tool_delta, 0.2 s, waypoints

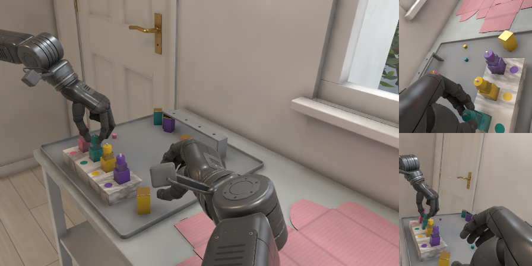R -40 314 461, -54 70 47, 10 -50 86, 36, tips 15 21 124, 21 72 125, 4 72 125, -12 73 122, -28 75 109. L -237 376 714, -1 100 0, -100 -1 0, 11, tips 17 -34 124, 24 -60 125, 6 -60 125, -10 -41 57, -22 -41 52. Base. Camera 472, 2 44 90, 100 -5 0

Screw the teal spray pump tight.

R500500500500500500501t500500500i500500500m500500500r500500500l500500500 L500499500501500546489t498489496i498506498m500505498r500500500l500500500 B500500500
